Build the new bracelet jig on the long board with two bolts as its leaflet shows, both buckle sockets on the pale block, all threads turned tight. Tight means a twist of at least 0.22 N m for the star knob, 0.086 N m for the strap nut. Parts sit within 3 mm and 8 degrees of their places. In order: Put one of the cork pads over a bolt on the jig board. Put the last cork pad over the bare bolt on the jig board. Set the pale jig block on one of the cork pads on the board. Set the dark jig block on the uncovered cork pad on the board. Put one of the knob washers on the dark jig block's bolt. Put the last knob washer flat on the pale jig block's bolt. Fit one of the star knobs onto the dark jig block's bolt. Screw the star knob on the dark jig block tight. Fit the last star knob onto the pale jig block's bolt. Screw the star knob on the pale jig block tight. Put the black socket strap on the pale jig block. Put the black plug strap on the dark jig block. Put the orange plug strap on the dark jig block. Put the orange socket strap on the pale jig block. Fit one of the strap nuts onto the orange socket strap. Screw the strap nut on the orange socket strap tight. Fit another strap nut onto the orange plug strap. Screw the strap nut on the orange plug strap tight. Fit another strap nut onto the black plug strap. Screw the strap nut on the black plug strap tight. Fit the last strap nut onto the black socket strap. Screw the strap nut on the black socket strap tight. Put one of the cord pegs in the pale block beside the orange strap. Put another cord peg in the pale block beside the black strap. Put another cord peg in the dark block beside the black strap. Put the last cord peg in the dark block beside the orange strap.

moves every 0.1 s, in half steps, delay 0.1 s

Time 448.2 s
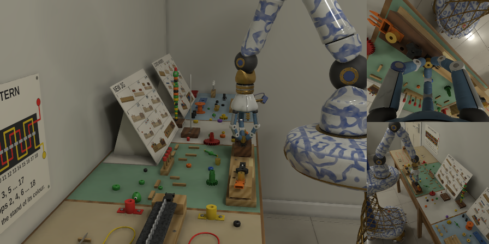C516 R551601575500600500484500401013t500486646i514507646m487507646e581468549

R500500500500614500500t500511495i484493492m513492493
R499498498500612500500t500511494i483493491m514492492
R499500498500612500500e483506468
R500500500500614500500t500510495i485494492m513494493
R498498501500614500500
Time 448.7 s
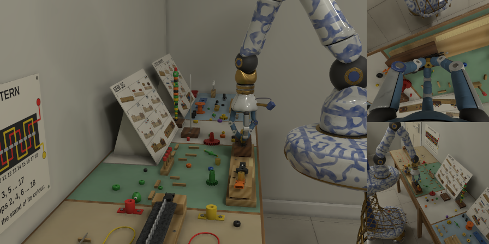C516 R551601575500600500405500470012t500487646i513507646m487506645e577469541

R498500501500612500500i484493491
R498500501500612500500
R498500501500614500500e477510466
R498500501500612500500
R498500501501612502500
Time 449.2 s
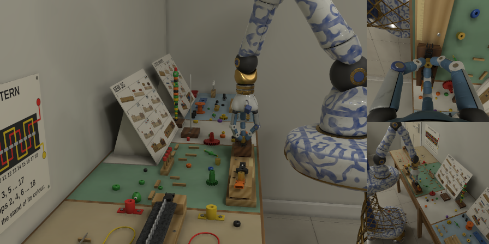C516 R551601575500600500429500570013t500486646i513506646m487506645e571472533

R499500503501614502500i485494492e476516465
R499500503500614500500
R499500503500614500500
R499500503500612500500
R499500503500612500500
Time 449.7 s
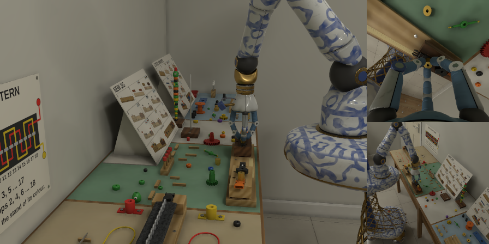C516 R551601574499600500531501595013t500486646i513506646m487506646e565477524

R502500504502612499500e474530459
R502500504502612499500i486495493m514495493
R501500502500612500500
R502500504500614500500
R502500504500616500500e475538466
